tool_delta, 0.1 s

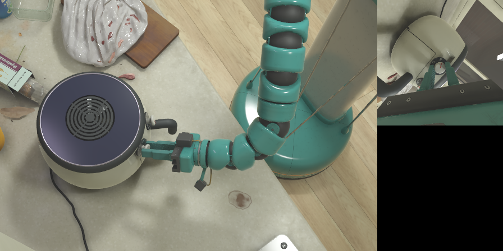R -35 1273 394, -96 24 14, -26 -60 -75, 26. Camera 1422, 5 94 34, 100 -5 0

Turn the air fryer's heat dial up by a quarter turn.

R500500500500500511492
